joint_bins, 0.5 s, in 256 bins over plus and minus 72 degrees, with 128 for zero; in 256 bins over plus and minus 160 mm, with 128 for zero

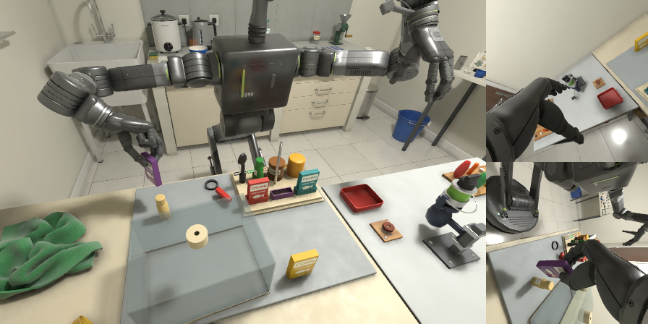R joints 136 95 -113 102 -48 91 64, 368 -410 163, 47 20 -86, -47 88 -5, 11, tips 15 35 124, 24 60 125, 7 60 125, -10 41 57, -22 42 51. L joints 103 54 -47 109 77 -111 46, 464 273 327, 0 0 -100, -100 0 0, 96, tips 15 12 123, 21 -106 124, 4 -106 125, -13 -107 122, -28 -104 102. Torso joints 204. Base. Camera 886 -328 550, -73 25 -64, 31 95 2

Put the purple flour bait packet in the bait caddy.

119 104 129 121 140 143 93 0 128 128 128 128 128 128 128 128 128 128 128 128 128 128 128 128 128 128 128 128 128 128 255 128 128 128 128 128 128 128 128 128 128 128 128 128 128 128 128 128 128 128
